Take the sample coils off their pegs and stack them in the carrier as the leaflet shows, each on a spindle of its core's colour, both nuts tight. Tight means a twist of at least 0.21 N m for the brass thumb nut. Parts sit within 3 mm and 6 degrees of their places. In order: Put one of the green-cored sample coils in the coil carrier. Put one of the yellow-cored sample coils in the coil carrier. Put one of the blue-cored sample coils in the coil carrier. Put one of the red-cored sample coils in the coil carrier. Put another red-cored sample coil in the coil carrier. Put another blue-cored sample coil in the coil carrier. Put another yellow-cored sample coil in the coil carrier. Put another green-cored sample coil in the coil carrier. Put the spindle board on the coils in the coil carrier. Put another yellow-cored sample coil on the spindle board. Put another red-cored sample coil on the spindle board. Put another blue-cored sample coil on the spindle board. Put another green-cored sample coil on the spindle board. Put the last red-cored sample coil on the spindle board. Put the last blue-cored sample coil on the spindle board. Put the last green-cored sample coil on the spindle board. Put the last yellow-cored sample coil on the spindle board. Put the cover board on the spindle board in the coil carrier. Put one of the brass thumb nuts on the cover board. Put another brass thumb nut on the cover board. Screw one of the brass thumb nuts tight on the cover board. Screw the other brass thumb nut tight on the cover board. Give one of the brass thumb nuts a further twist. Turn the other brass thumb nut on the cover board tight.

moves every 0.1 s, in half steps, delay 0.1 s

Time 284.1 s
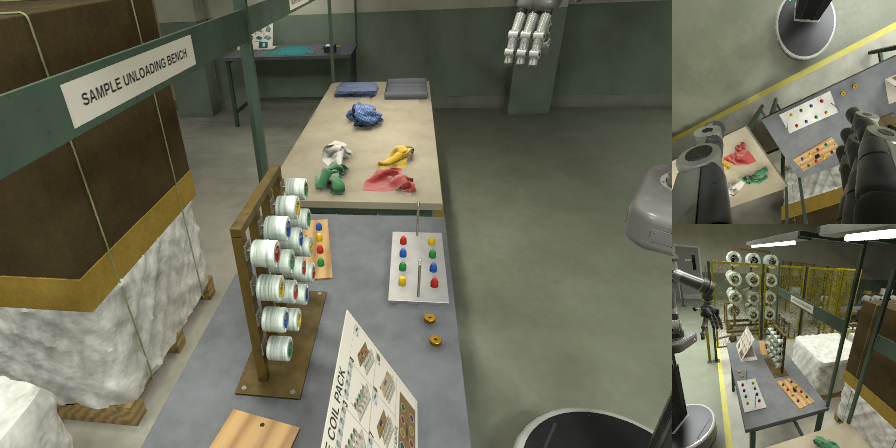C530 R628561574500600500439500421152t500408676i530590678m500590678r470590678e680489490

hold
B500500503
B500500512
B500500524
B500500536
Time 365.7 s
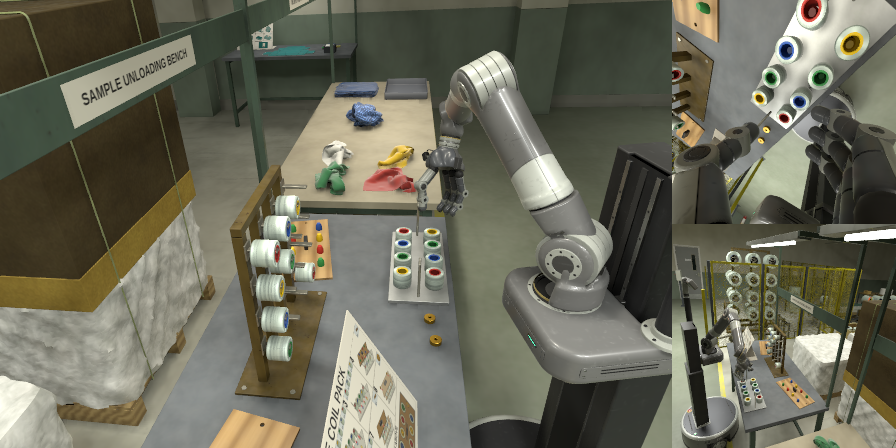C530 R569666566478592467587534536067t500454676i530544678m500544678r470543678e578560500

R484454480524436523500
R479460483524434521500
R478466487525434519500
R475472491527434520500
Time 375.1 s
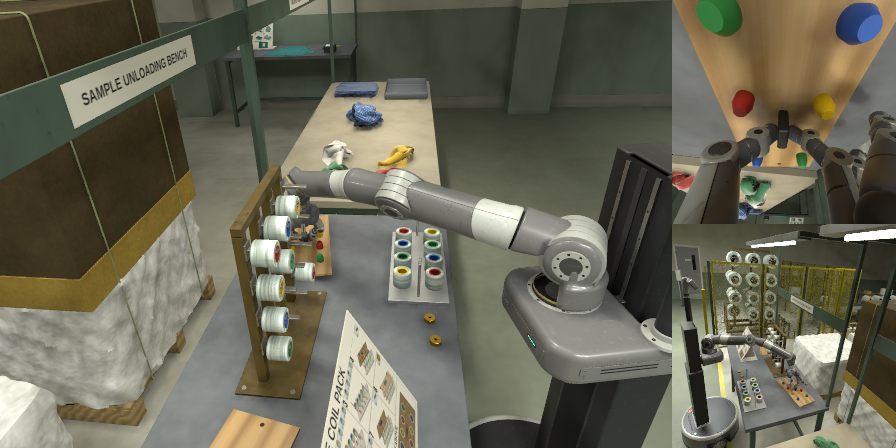C530 R465707601497591541400500494007t500482675i530612667m500512678r470607671e535624504

R548418506500504500500i500492505e501418474
R573416505500508500500i500492505e507402465
R586420501500510500500i500492504
R591428492500510498500
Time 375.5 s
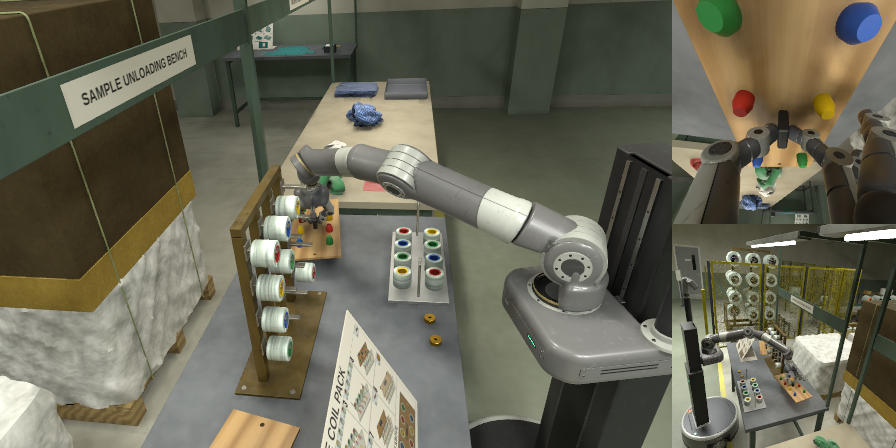C530 R474693602498591541400499497007t500482675i530603673m500512678r470608671e536607499

R597436485500512498500
R600440478500512498500i500496501r500501499
R604444472498510498500
R604450468498510498500
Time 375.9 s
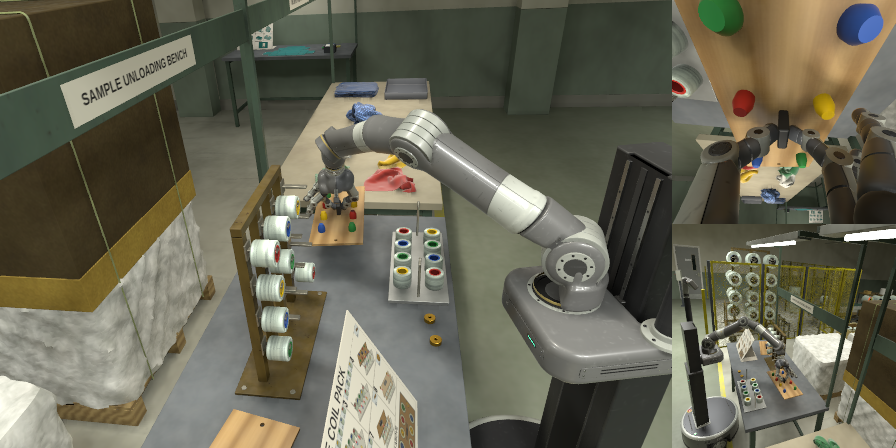C530 R498677598501591542400499505007t500482675i530596676m500512678r470606672e543585489

R605456464500510498500
R605464456500508498500e545432450
R606468452498508498500e547438450
R604472450
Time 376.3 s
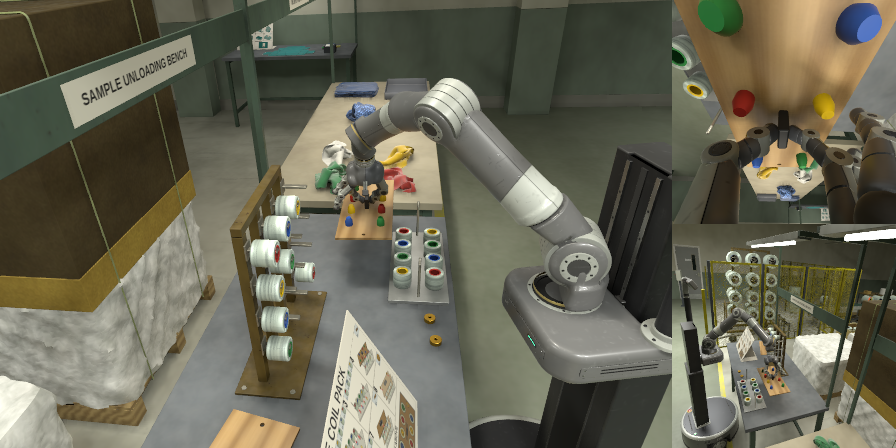C530 R521668589504591542401499511007t500482675i530594676m500512678r470603673e553567479

R603478447
R601484443
R600490441500502498500
R591502443
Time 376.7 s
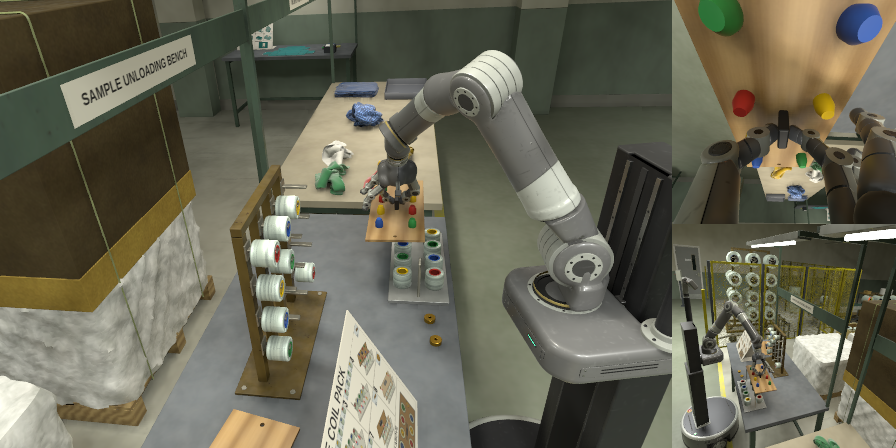C530 R541665579504591541401499512007t500482675i530594676m500512678r470603673e568554469

R573518452
R545528468
R517532487
R504526499
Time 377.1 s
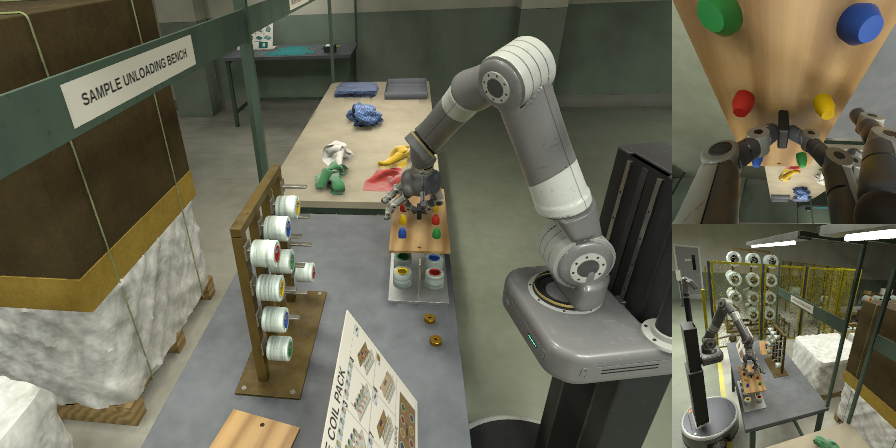C530 R557668568504591542401499513007t500482675i530594676m500512678r470603673e579547464

R500512502
R500500500
hold
hold
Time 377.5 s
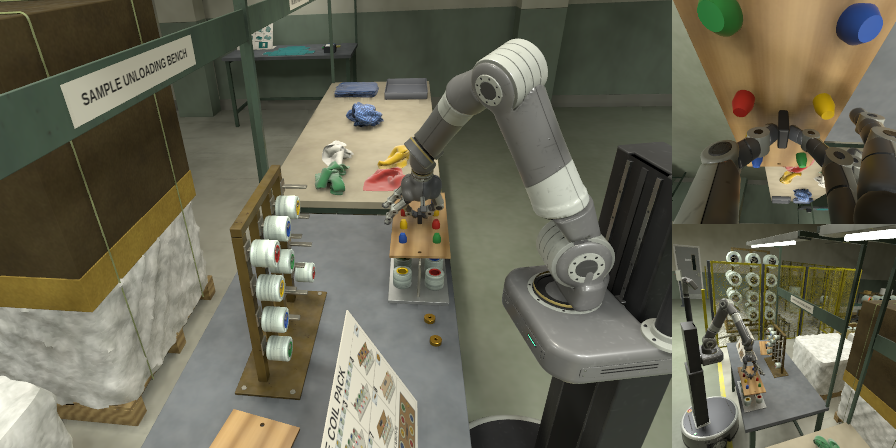C530 R557672568505591541401500513007t500482675i530594676m500512678r470603673e577549465

hold
R500502500500500502500
R502506500499498504500
R502508498499498504500
R502508498499498504500
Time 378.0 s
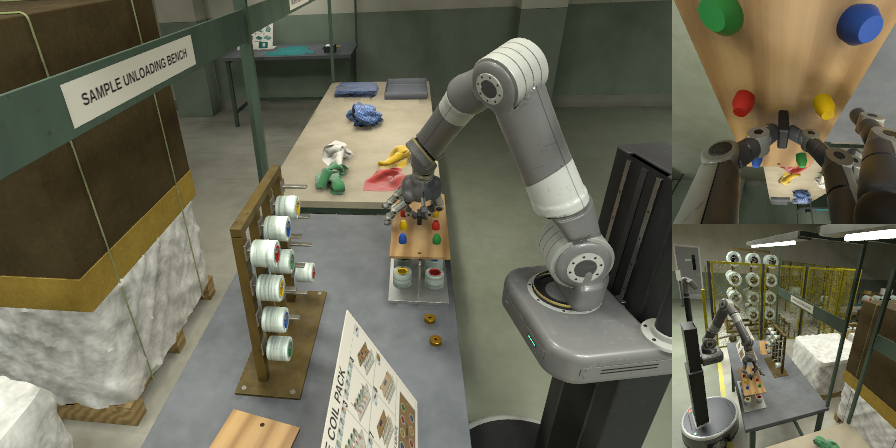C530 R557673568503591541401498512007t500482675i530594676m500512678r470603673e577548466

R500504498499498504500
hold
R500496500
hold
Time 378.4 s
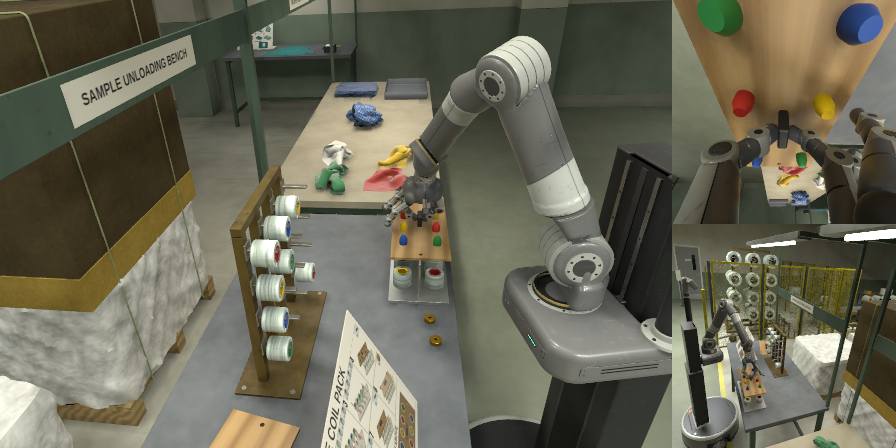C530 R558675568501591541401496512007t500482675i530594676m500512678r470603673e579548467

hold
hold
R500506500
R500514500
R500516498
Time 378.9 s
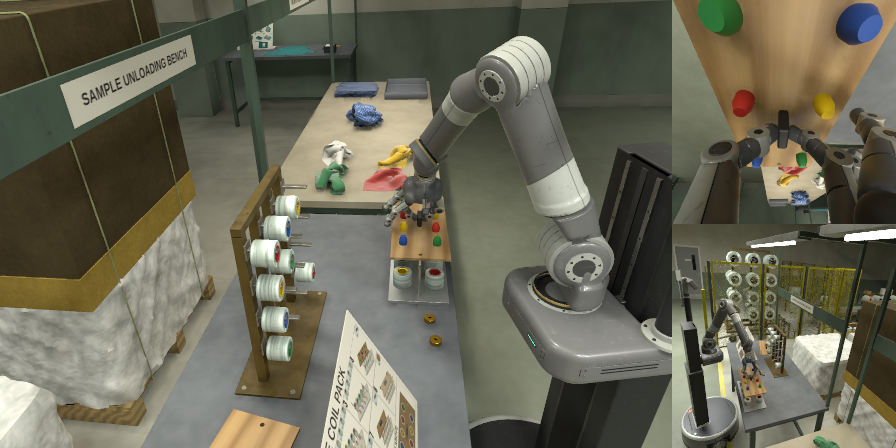C530 R557675568501591541401496512007t500482675i530594676m500512678r470603673e578548468

R500512498
R502506498
hold
R500498500
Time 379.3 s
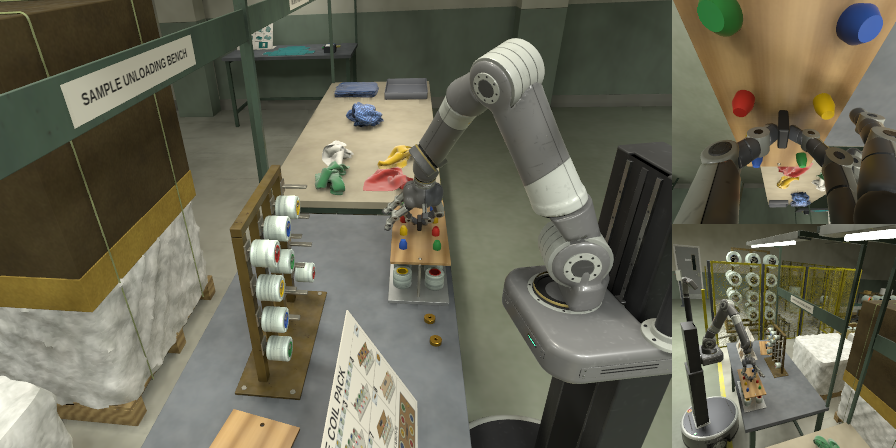C530 R557678568501591541401496512007t500482675i530594676m500512678r470603673e577549469

hold
hold
hold
R500512498
R500526498
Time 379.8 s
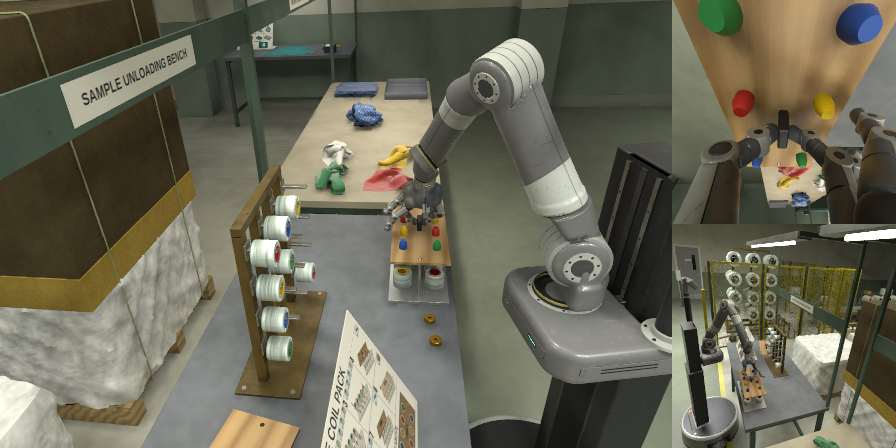C530 R557679568501591541401496512007t500482675i530594676m500512678r470603673e577549469

R500532500
R500532500
R502532498
R500530498
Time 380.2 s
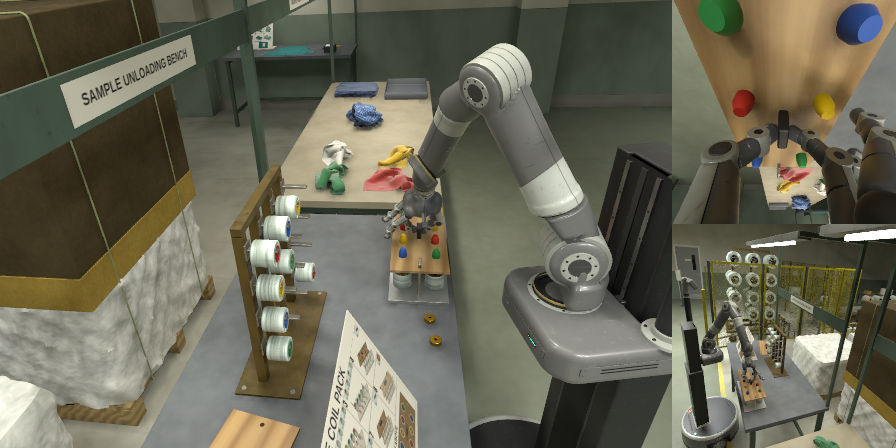C530 R558686568501591541401496512007t500482675i530594676m500512678r470603673e573552473

R500526498
R500524498t500522490m500466480
R500522498
R500522500
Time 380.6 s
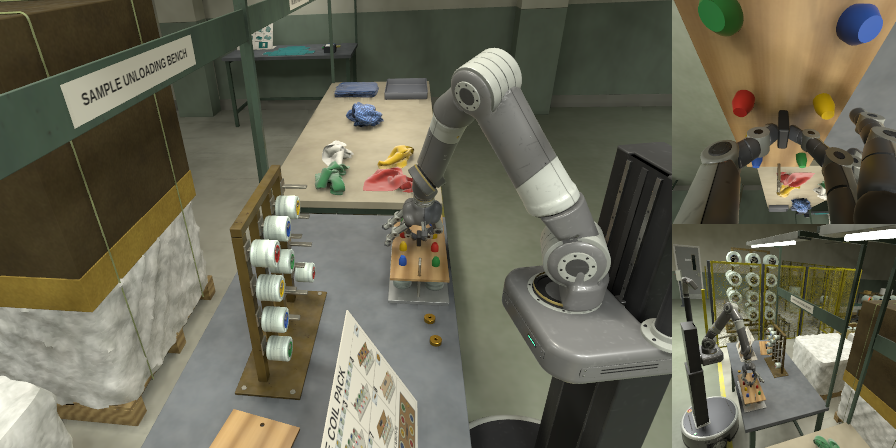C530 R558693568501591541401496512007t500482675i530594676m500512678r470603673e570554477

R500518500
R500514500
hold
hold
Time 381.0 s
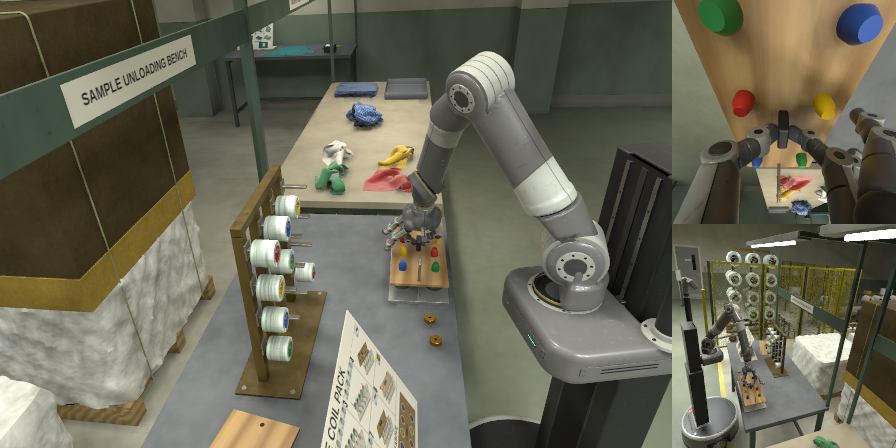C530 R558697568501591541401496512007t500482675i530594676m500512678r470603673e569556480

R500500500
hold
R500502500t500516493m500473486r500503498
Rt500506498m500490496r500501499
R500504500t500499500m500501500r500501500
Rt500498500m500502500
Rt500497500m500503500
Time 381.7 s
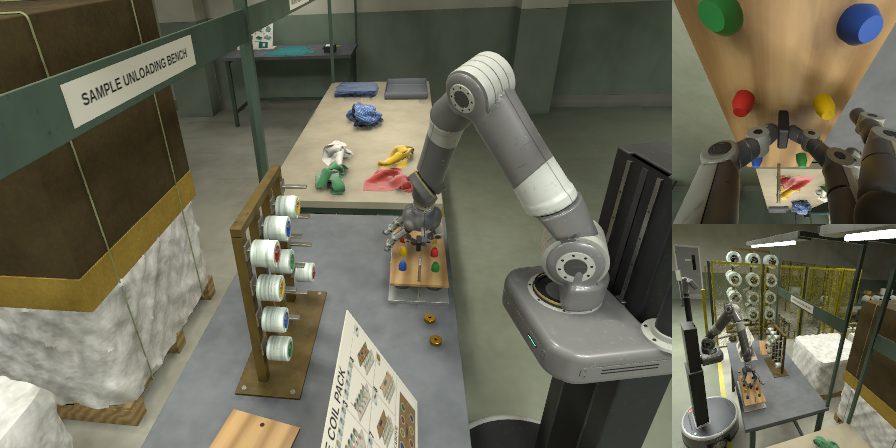C530 R557697568501591541401496512009t500481675i530594676m500514678r470601675e569556480

Rt500496500m500503500
Rt500487500i500514493m500514500r500511493
Rt500481500i500517491m500520500r500513491
Rt500487500i500521488m500516500r500515489
